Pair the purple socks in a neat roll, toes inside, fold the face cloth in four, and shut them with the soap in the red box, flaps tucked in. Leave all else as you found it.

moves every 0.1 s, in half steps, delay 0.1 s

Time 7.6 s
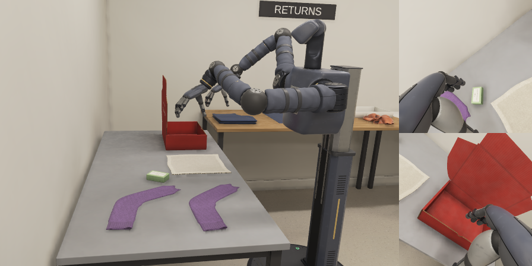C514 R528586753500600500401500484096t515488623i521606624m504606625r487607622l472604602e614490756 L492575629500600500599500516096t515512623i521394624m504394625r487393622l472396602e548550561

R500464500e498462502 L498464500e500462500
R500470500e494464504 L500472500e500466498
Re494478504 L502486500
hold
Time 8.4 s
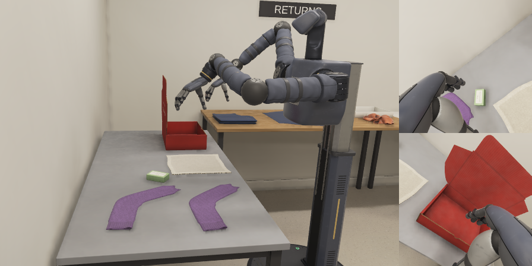C514 R528579753500600500401500484096t515488623i521606624m504606625r487607622l472604602e613481757 L492569629500600500599500516096t515512623i521394624m504394625r487393622l472396602e548541561

R485518417500476500500t500511501i500489501m500488500r500488500l500491504 L530528453500524500500t500489501i500511501m500512500r500512500l500509504
R482522399500472500500t500512501i500489501m500488500r500488500 L533534441500528500500t500488501i500511501m500512500r500512500l500508504
R482522399500472500500t500512500i500488500m500488500r500489500 L533534441500528500500t500488500i500512500m500512500r500512500
R484524403500472500500t500511500i500489500m500488500r500488500l501493503 L536534447502528500500t500489500i500511500m500512500r500512500l501507503
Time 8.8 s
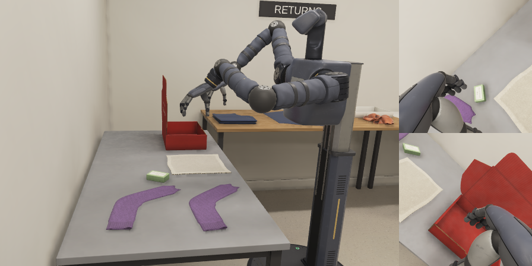C514 R525583736500600500406500467081t515499624i521594626m504595625r488595622l472596606e605480756 L498575619500600500600500499080t515501625i521406626m504405625r488405622l472403606e553545549

R484524407500474500500t500512500i500489500m500488500r500488500l501486503 L536534451500528500500t500488500i500511500m500512500r500512500l501515503
R484522407498474502500t500513500i500489500m500488500r500488500l500481502 L536534449500526498500t500487500i500511500m500512500r500512500l500518502
R484522403498472502500t500511500i500489500m500488500r500488500 L536534445500526498500t500489500i500511500m500512500r500512500l500514501
R482522403500472500500t500510500i500488500m500488500r500488500l500488500 L536534445500528500500t500490500i500512500m500512500r500512500l500511500e563510437
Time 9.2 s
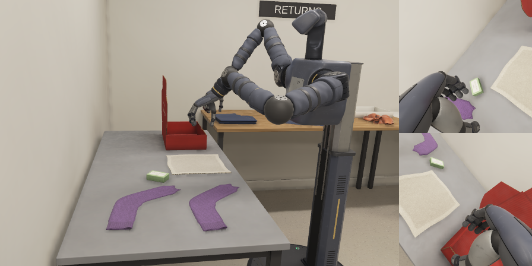C514 R521589715500600500414500448052t515513624i521580626m504580625r488581622l472579609e589480752 L506582608500600500598500478052t515486624i521420626m504420625r488420622l472421609e564551534

R482522403500474500500t500509500i500488500m500488500r500488500l500494500 L534532445500528500500t500491500i500512500m500512500r500512500l500505500
R484522405498474500500t500509500i500494500m500495500r500495500l500494500 L534534447500528498500t500491500i500506500m500505500r500505500l500504500
R482522405498472502500t500503500i500495500m500496500r500496500l500497500 L534534447502528498500t500497500i500505500m500504500r500504500l500504500
R482522407498472502500t500504500 L536532447502528500500t500496500
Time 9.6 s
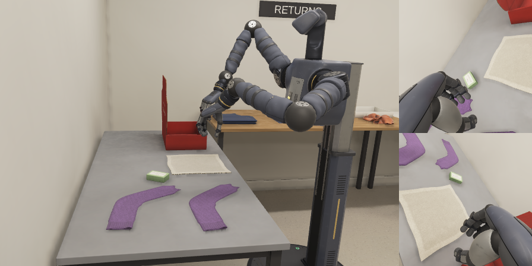C514 R518594693501600501427501431029t515524625i521568626m504568625r488569622l472570609e571482744 L513590596500600500591500457029t515476625i521432626m504432625r488431622l472428609e578554521

R483522411498474500500t500503499i500496499 L534530451500526500500t500497499i500504499
R489514437498482500500t501510498i500494499m500496499 L523522466500518500500t501490497i500506498m500504499
R493506468500492502500t500501500i500501500m500499500 L510512481500508500500t500499500i500499500m500501500
R495502484500494502500 L507506491500506500500
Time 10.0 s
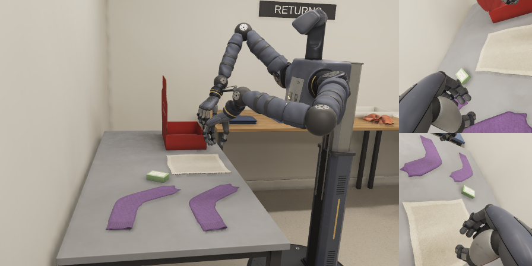C514 R515598676501600500440501420018t516531623i521563625m504565625r488567622l472569609e557486735 L519596587500600500582500443018t516469623i521437624m504435625r488433622l472431609e591554513

R497504484498494500500 L507504491m500498500
R497504482498496500500i500501500m500501500 L505506492500504500500i500499500m500499500
R495504482500496500500 L505506490500506500500
R495504482500494500500 L507508487500506500500
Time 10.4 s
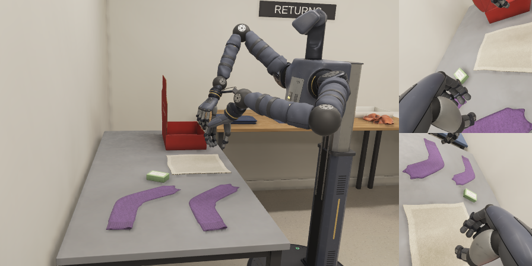C514 R514599673500600500443500418024t515528624i521566625m504566625r488567622l472569609e554487733 L521597585500600500580501440024t515472624i521434625m504434625r488433622l472431609e594554511

R497504482500494500500e490512501 L507508489500506500500
R497504482500496500500e490514501 L507506491
R499504482500494500500e488512499 L507504491500504500500
R498504478500494500500e486514499 L507506489500506500500
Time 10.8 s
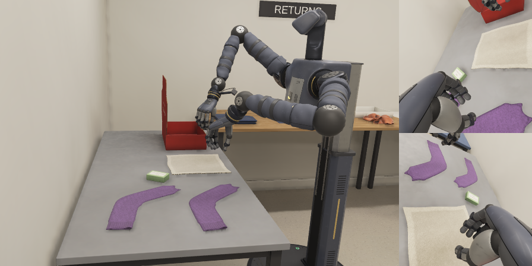C514 R513600669500600500446500416024t515527624i521566625m504566625r488567622l472569609e552489732 L522598582500600500578501437024t515473624i521434625m504434625r488433622l472431609e597554510

R496506476500494500500e486516497 L509508487500506498500
R496506476500492502500e488518497 L509508487500506500500
R496506478500492502500e488516497 L507508487500508500500
R496504478500494500500e486516499 L509508487500508500500
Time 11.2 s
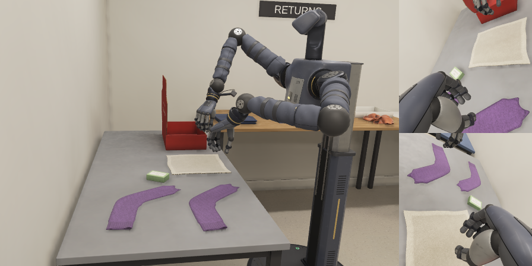C514 R512601664500600500450500413024t515527624i521566625m504566625r488567622l472569609e549492731 L524600580500600500575500433024t515473624i521434625m504434625r488433622l472431609e600554509

R496504478500494500500e486518499 L509508487500506500500
R496506478500494500500e488518499 L509508487500506500500
R496506478500494500500e488520497 L507508487500506500500
R496504480500494500500e488516499 L507506489500506500500
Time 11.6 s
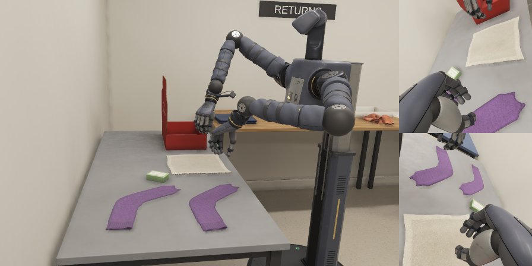C514 R511602659500600501454500411024t515527624i521566625m504566625r488567622l472569609e546496730 L526602577500600500571500430024t515473624i521434625m504434625r488433622l472431609e603553508

hold
R500500498
hold
L500500500
B500500501
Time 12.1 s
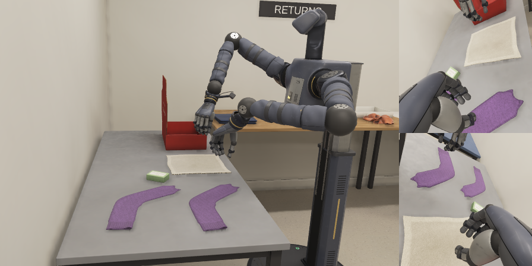C514 R511603657500600500456500410024t515527624i521566625m504566625r488567622l472569609e544498730 L527603576500600500570500428024t515473624i521434625m504434625r488433622l472431609e604553508

B499500507
B498500518
B497500531
L504498496 B496500542
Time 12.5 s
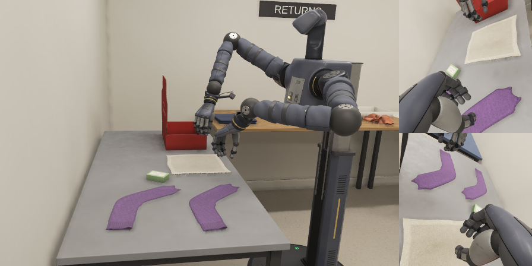C514 R511603653500600500459500409024t515527624i521566625m504566625r488567622l472569609e542498728 L529603572500600500572500431024t515473624i521434625m504434625r488433622l472431609e608553507

R502500496 B494500550
L502500498 B493500558
R502498500500498500500 B493500565
B493499571
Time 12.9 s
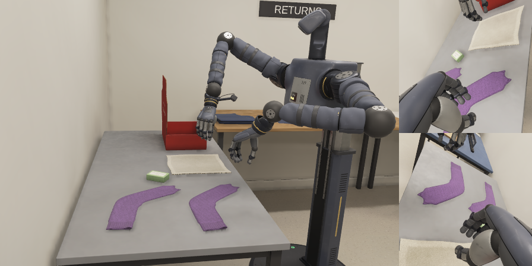C514 R514603633500600500475500403024t515527624i521566625m504566625r488567622l472569609e533498714 L545603556500600500582500443024t515473624i521434625m504434625r488433622l472431609e631553505

R500500498 B492499574
L502500498 B491499576
B491499577
B492499576
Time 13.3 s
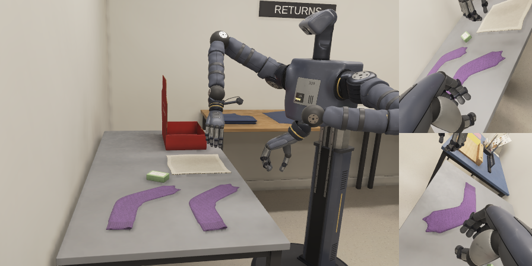C514 R523603606500600500499500400024t515527624i521566625m504566625r488567622l472569609e523498689 L571603539500600500593500464024t515473624i521434625m504434625r488433622l472431609e666553509

B492499572
B492499567
L498500502 B493500560
B495500553
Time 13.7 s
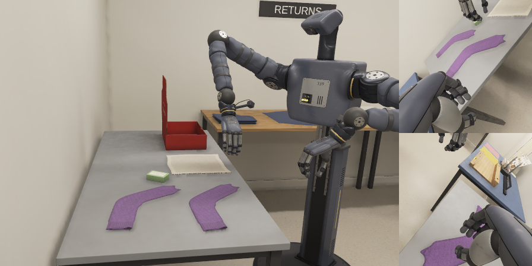C514 R538603583500600500520500402024t515527624i521566625m504566625r488567622l472569609e520498664 L599603528500600500599500485024t515473624i521434625m504434625r488433622l472431609e699553520

B495500544
R496500502 B496500535
B498500524
L496500502 B499500513
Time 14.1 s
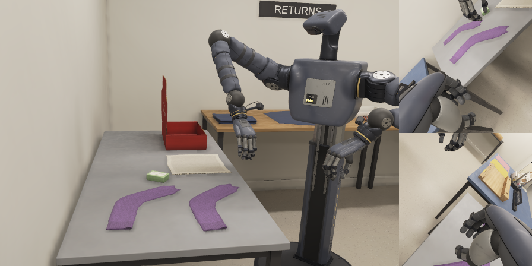C514 R548603572500600500532500405024t515527624i521566625m504566625r488567622l472569609e520498649 L616603525500600500600500498024t515473624i521434625m504434625r488433622l472431609e718553531

B502500503
B509500499
L498500498 B519500499
B530500500
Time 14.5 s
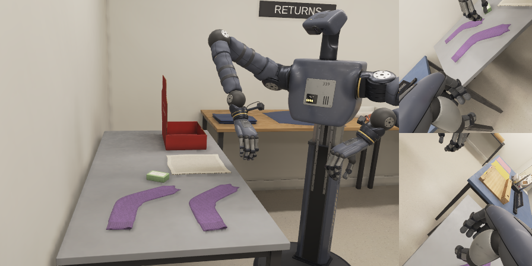C514 R548602570500600500534500406024t515527624i521566625m504566625r488567622l472569609e519498645 L616602524499600500600501499024t515473624i521434625m504434625r488433622l472431609e719553531

R496504494 B539500500
B547500501
B553500501
B559500501
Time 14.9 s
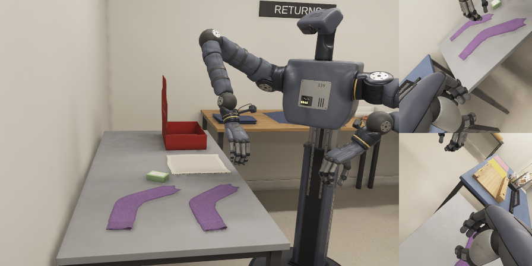C514 R536603554500600500534500406024t515527624i521566625m504566625r488567622l472569609e509498632 L605603508500600500600500499024t515473624i521434625m504434625r488433622l472431609e710553518

B563500500
B566500500
R500502498500502500500 B566500500
R500500500 B566500501
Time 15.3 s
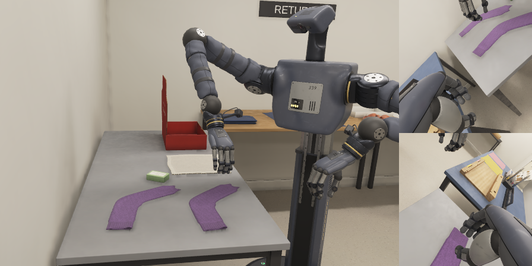C514 R520603531500600500534500406024t515527624i521566625m504566625r488567622l472569609e493498609 L589603485500600500600500499024t515473624i521434625m504434625r488433622l472431609e694553495

R502498502500500500500 B563500501
B559500500
B554500500
B548500500
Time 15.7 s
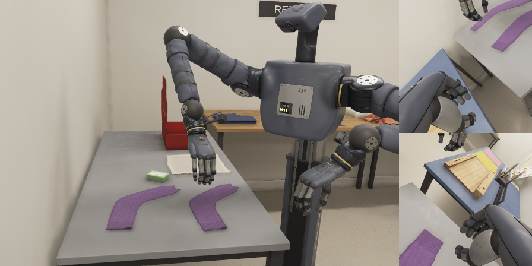C514 R504603509500600500533500406024t515527624i521566625m504566625r488567622l472569609e478498586 L573603462500600500600500499024t515473624i521434625m504434625r488433622l472431609e678553473

B540500500
B531500500
B521500500
B511500500
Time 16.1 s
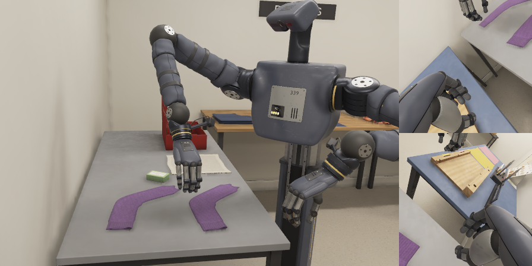C514 R495603496500600500533500406024t515527624i521566625m504566625r488567622l472569609e467498571 L564603450500600500600500499024t515473624i521434625m504434625r488433622l472431609e667553458

B503500498
B499500490
B499500478
R496500502 B500500465
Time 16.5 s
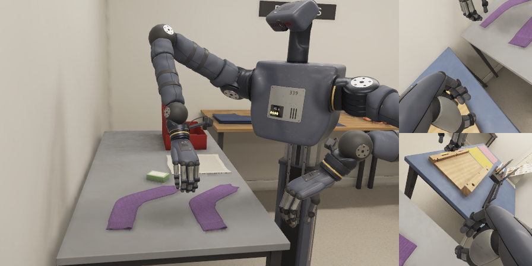C514 R494603495500600500532500405024t515527624i521566625m504566625r488567622l472569609e465498570 L562603448500600500600500498024t515473624i521434625m504434625r488433622l472431609e665553455

L494500500 B500500455
B500500447
B500500440
L500498502 B500500433
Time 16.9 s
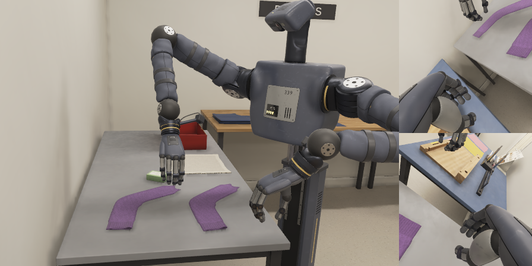C514 R482603511500600500518500402024t515527624i521566625m504566625r488567622l472569609e466498586 L542603454500600500599500483024t515473624i521434625m504434625r488433622l472431609e648553446

R500500502 B499500428
R498500502 B499500425
B500500423
B500500423
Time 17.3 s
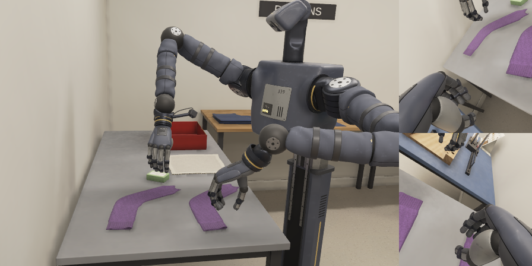C514 R471603537500600500495500400024t515527624i521566625m504566625r488567622l472569609e472498613 L517603468500600500592500461024t515473624i521434625m504434625r488433622l472431609e619553437

B500500425
B499500429
B499500434
B500500441
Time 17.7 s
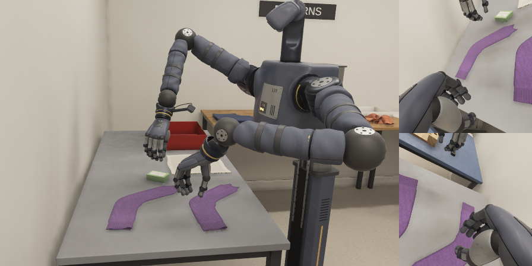C514 R466603565500600500473500404024t515527624i521566625m504566625r488567622l472569609e485498640 L495603488500600500581500441024t515473624i521434625m504434625r488433622l472431609e587553434

B500500449
R500500498 B500500458
L502500498 B500500468
B500500480
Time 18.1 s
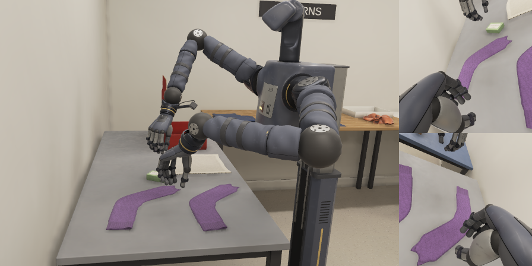C514 R466603582500600500460500408024t515527624i521566625m504566625r488567622l472569609e497498656 L485603502500600500572500431024t515473624i521434625m504434625r488433622l472431609e565553436

R502500498 L502500498 B500500491
R502500496 L502500496
hold
hold
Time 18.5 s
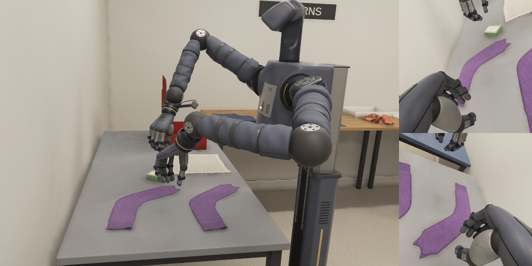C514 R467603587500600500456500410024t515527624i521566625m504566625r488567622l472569609e500498659 L482602506500600500570500428024t515473624i521434625m504434625r488433622l472431609e560553437

hold
L500500502
hold
hold
hold
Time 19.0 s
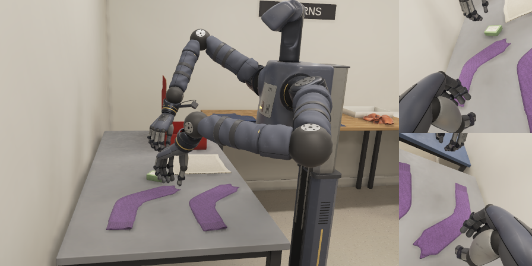C514 R467603587500600500456500410024t515527624i521566625m504566625r488567622l472569609e500498659 L482603505500600500570500428024t515473624i521434625m504434625r488433622l472431609e560553437

R500500502
R497498512500502502500
R492496527502504504500
R487494541502504504500
R486492553502506504500
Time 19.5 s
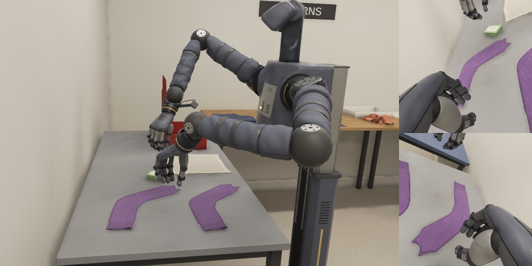C514 R466602589499600501455500411024t515527624i521566625m504566625r488567622l472569609e501498662 L482603505500600500570500428024t515473624i521434625m504434625r488433622l472431609e560553437

R485492565504508506500
R486492577505510508500
R489492587505512508500
R498494593502512506500
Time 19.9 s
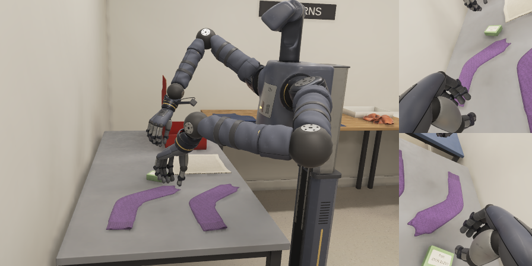C514 R462601604494600504450500413024t515527624i521566625m504566625r488567622l472569609e508497670 L482603505500600500570500428024t515473624i521434625m504434625r488433622l472431609e560553437

R506498594500512506500
R515504589500512504500
R525512582498510502500
R532518570496508502500
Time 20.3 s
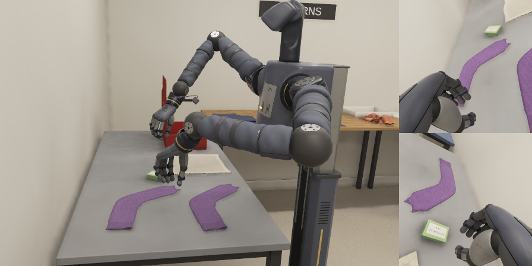C514 R463600624490599505442498419024t515527624i521566625m504566625r488567622l472569609e521499685 L482603505500600500570500428024t515473624i521434625m504434625r488433622l472431609e560553437

R530518554492506505500e567550561
R521512536491500509500e569566559
R505502518489496513500e562578551
R488494505488492519500e551586540
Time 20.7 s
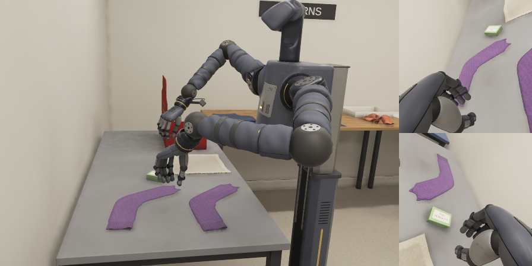C514 R469604636486599499439491421024t515527624i521566625m504566625r488567622l472569609e537511699 L482603505500600500570500428024t515473624i521434625m504434625r488433622l472431609e560553437

R478496500490490519500e541592531
R480514500493490511500e530600522
R486538499496490502500
R493560493500488494500e500608498 Le500502500
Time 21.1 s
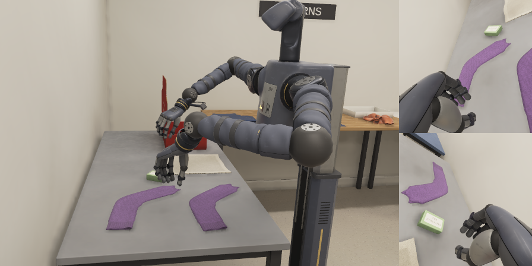C514 R466604636475596490446478419024t515527624i521566625m504566625r488567622l472569609e546531707 L482603505500600500570500428024t515473624i521434625m504434625r488433622l472431609e560553437

R500572478501482488500e485606487
R502570454499474486500e466600475
R505566435499468486500e455592466
R506556421501464488500e444582456
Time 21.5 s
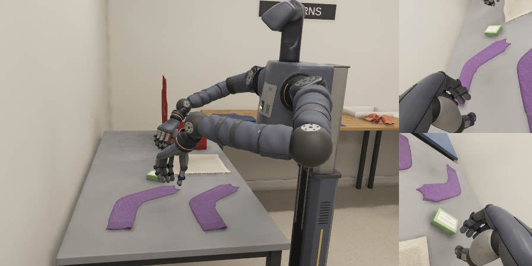C514 R466619631484598486457480412024t515527624i521566625m504566625r488567622l472569609e543555704 L482602505500600500570500428024t515473624i521434625m504434625r488433622l472431609e560553437

R509546413501458492500e436568449
R509534409502454494500e431554443
R510524407504454496500e427542440
R511516411506452498500e427528438
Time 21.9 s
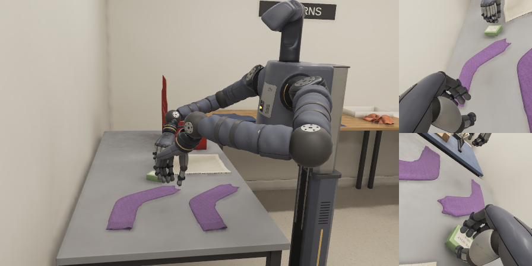C514 R468630612496599484486483402024t515527624i521566625m504566625r488567622l472569609e529571693 L482602505500600500570500428024t515473624i521434625m504434625r488433622l472431609e560553437

R511508419506452500500e430520435
R510502429506454502500e435510437
R509498439508456503500e439500441
R506494447508460503500e445492444
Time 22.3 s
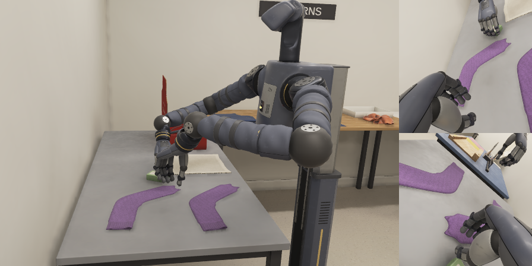C514 R470632594502599488522488403024t515527624i521566625m504566625r488567622l472569609e513575679 L482603505500600500570500428024t515473624i521434625m504434625r488433622l472431609e560553437

R506492455508464503500e454490448
R505492463508470503500e460488455
R504492472508474503500e467486463
R502492480506480503500e475488470
